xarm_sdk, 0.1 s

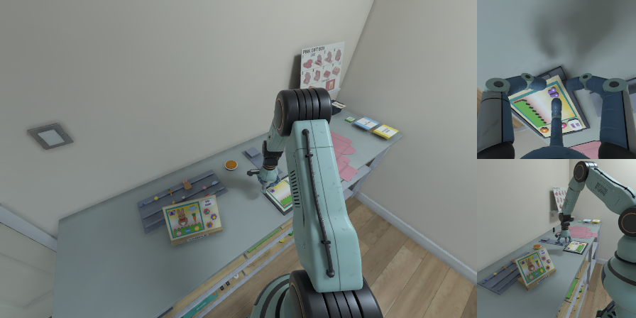R 428 -270 45, -1 0 -100, 56 -83 0, 34, tips 0 -25 132, 22 13 132, -22 13 132. Base. Camera 37 163 770, 61 -41 -68, -56 -83 0
arm.set_servo_cartesian([427.9, -270.4, 44.8, -179.8, 0.3, 34.2])
arm.set_gripper_position(206)
arm.move_thumb(0.0, -25.3, 132.4)
arm.move_index(21.7, 12.9, 132.3)
arm.move_middle(-21.7, 12.7, 132.3)
base.move(0.0, 0.0, 0.0)

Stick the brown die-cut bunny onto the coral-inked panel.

arm.set_servo_cartesian([467.1, -219.6, 44.8, -179.8, 0.3, 42.7])
arm.set_gripper_position(274)
arm.move_thumb(0.0, -31.4, 132.6)
arm.move_index(27.0, 15.3, 132.2)
arm.move_middle(-26.9, 15.1, 132.2)
base.move(0.0, -0.1, 0.0)
